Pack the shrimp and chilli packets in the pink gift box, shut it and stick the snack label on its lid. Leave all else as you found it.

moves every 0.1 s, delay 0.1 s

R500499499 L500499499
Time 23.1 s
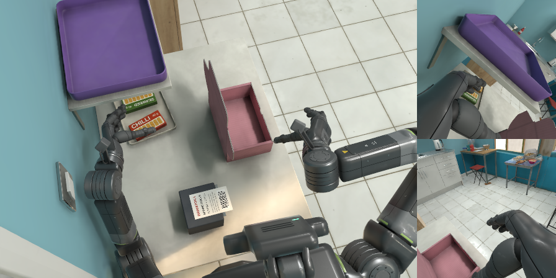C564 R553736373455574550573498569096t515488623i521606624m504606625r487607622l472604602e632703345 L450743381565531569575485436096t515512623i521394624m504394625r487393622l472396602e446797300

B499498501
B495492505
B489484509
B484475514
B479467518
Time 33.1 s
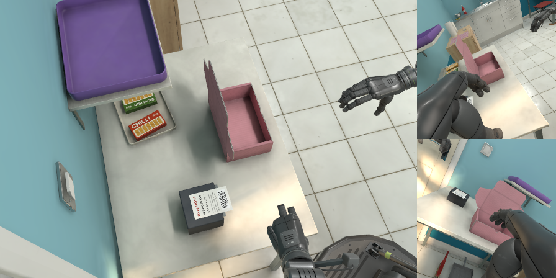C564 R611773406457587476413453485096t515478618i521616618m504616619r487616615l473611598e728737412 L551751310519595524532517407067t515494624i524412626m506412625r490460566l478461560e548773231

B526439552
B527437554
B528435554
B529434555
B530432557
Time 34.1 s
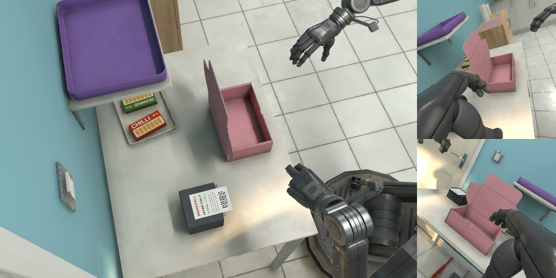C564 R578773452471587461427453451096t515478618i521616618m504616619r487616615l473611598e682737503 L561751340508595529567517428067t515494624i524412626m506412625r490460566l478461560e590773266

B531430559
B530431558
B530431558
B528434556
B528434555
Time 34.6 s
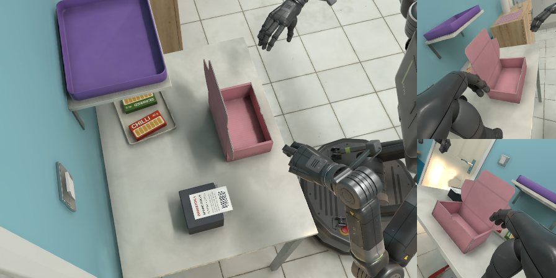C564 R553774470480587455439453436096t515478618i521616618m504616619r487616615l473611598e644737542 L561751356501595530581517444067t515494624i524412626m506412625r490460566l478461560e605773290

B528436554
B527439552
B526440551
B524443547
B522446545
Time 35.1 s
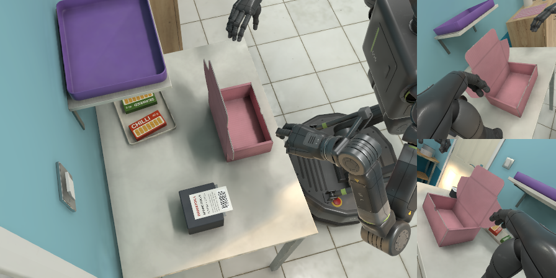C564 R527774480489587452453453425096t515478618i521616618m504616619r487616615l473611598e602737570 L557751371495595530591517461067t515494624i524412626m506412625r490460566l478461560e615773315

B521449543
B520452541
B519455538
B517458535
B516462532
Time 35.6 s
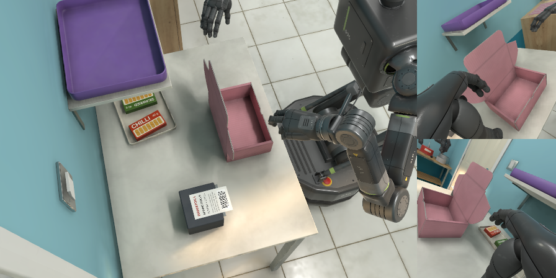C564 R506773485497587451465453419096t515478618i521616618m504616619r487616615l473611598e566737585 L553751382491595529596517476067t515494624i524412626m506412625r490460566l478461560e618773336

B514466528
B512470525
B510474521
B508478518
B507483514
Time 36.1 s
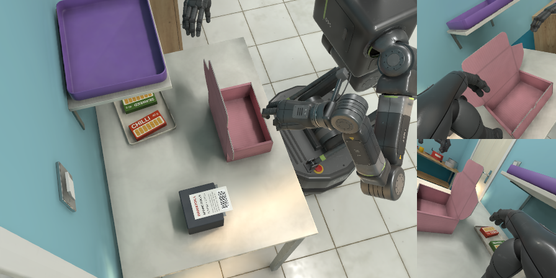C564 R491774486502587451474453416096t515478618i521616618m504616619r487616615l473611598e541737592 L549751388488595528598517486067t515494624i524412626m506412625r490460566l478461560e619773349

B505487511
B503492507
B502496504
hold
hold
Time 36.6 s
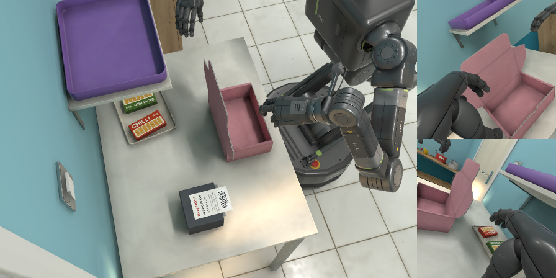C564 R487774486504587451477453415096t515478618i521616618m504616619r487616615l473611598e532737594 L548751391487595528598517489067t515494624i524412626m506412625r490460566l478461560e619773354

hold
hold
R492505493504501501500
R482511485508502502500
R470517476512505503500
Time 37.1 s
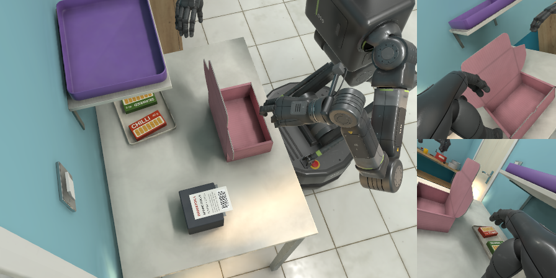C564 R486774486503588452477454414096t515478618i521616618m504616619r487616615l473611598e531738593 L548751391487595528598517489067t515494624i524412626m506412625r490460566l478461560e618773354

R461519471513510503500
R453519467511516504500
R449517466508521504500e465497459
R447514467504526504500
R445511469499530503500
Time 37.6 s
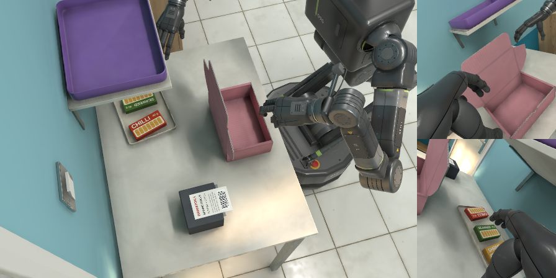C564 R465784472492595470461470413096t515478618i521616618m504616619r487616615l473611598e514739576 L548751390487595528598517489067t515494624i524412626m506412625r490460566l478461560e618773354

R448510475495532502500
R453510481492532502500
R461508487491530502500
R469508493491527501500
R477506497493521501500
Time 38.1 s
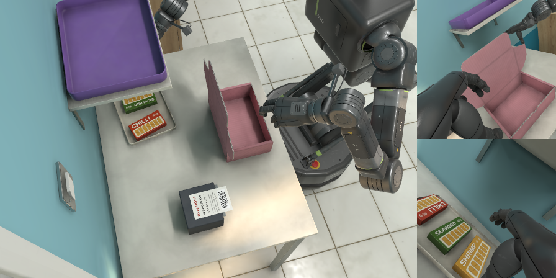C564 R440790460476593472424464445096t515478618i521616618m504616619r487616615l473611598e504747558 L548751390487595528598517489067t515494624i524412626m506412625r490460566l478461560e619773354

R485504499495514501500
R492501499497508501500
hold
R501500500
hold
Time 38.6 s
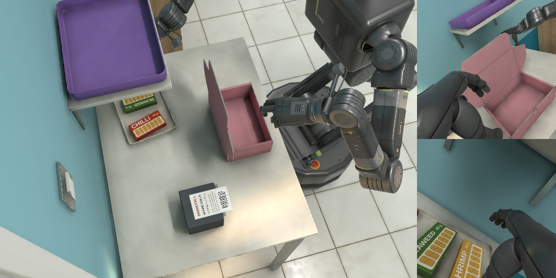C564 R433792459468591471415460467096t515478618i521616618m504616619r487616615l473611598e503753552 L548751390487595528598517489067t515494624i524412626m506412625r490460566l478461560e619773354

R501499501
hold
hold
R500498501
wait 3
R498505499503499493500
R496512498506498486500
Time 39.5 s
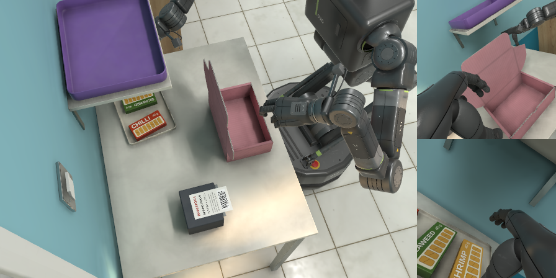C564 R432792459468590472415460467096t515478618i521616618m504616619r487616615l473611598e503753553 L548751390487595528598517489067t515494624i524412626m506412625r490460566l478461560e619773354

R493518496509498481500
R493520495510498479500
R494520495509498481500e491491465
R497520496506498485500e494496470
R499520498504499491500
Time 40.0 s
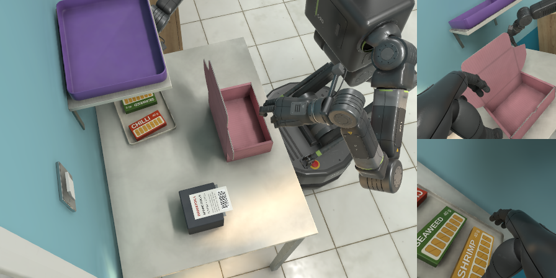C564 R430801458498599484409491460096t515478618i521616618m504616619r487616615l473611598e499748540 L548751390487595528598517489067t515494624i524412626m506412625r490460566l478461560e619773354

R500518500
R501512501
hold
hold
hold
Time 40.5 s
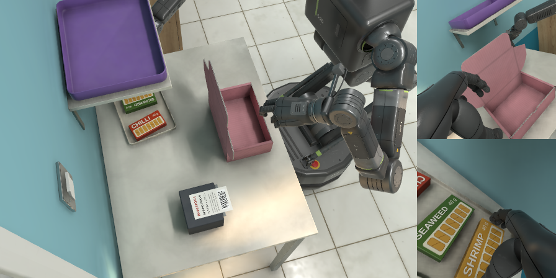C564 R430809457506599488409500459096t515478618i521616618m504616619r487616615l473611598e499750535 L548751390487595528598517489067t515494624i524412626m506412625r490460566l478461560e619773354

Rt500505503i500498502m500498502r500499501l499493505
Rt500508504i500496503m500495503r500497503l499490506
Ri500494503m500495503
Rt500507503i500493504m500495503r500496503l500496502
Rt500501500i500498501m500495503r500494503l500496502
